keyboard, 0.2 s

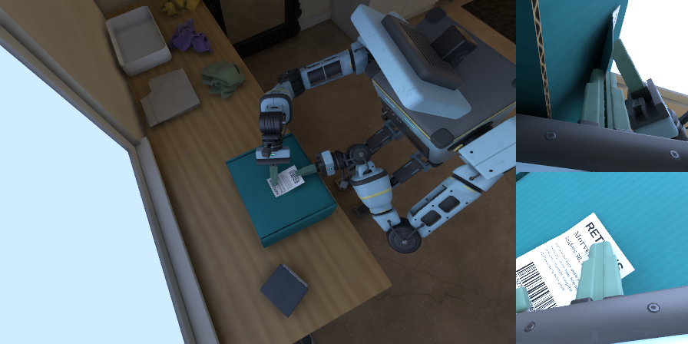R -19 812 326, 0 71 -71, -100 0 -1, 0. L 68 811 353, -95 23 -20, -23 -97 -4, 0. Base. Camera 1755, -9 91 41, 100 9 0

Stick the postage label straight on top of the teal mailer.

R> f1 w1
